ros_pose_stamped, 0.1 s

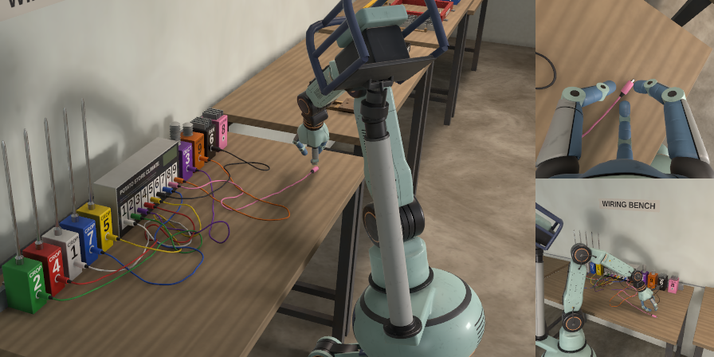R 307 -365 65, 13 -46 -88, -99 -2 -13, 30, tips 0 -23 147, 20 12 147, -20 11 146. Base. Camera -303 1617 1005, 32 -84 -45, -93 -37 3
pose: {position: {x: 0.3069, y: -0.3651, z: 0.0652}, orientation: {x: 0.681, y: -0.688, z: 0.216, w: 0.122}}
gripper: {position: 0.0303}
thumb: {thumb_x: 0.0000, thumb_y: -0.0232, thumb_z: 0.1466}
index: {index_x: 0.0202, index_y: 0.0115, index_z: 0.1468}
middle: {middle_x: -0.0199, middle_y: 0.0115, middle_z: 0.1464}
base: {forward: 0.0000, left: 0.0000, turn_left: 0.000}

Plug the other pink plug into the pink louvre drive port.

pose: {position: {x: 0.2943, y: -0.3676, z: 0.0513}, orientation: {x: 0.664, y: -0.707, z: 0.206, w: 0.128}}
gripper: {position: 0.0306}
index: {index_x: 0.0202, index_y: 0.0114, index_z: 0.1468}
middle: {middle_x: -0.0204, middle_y: 0.0116, middle_z: 0.1467}
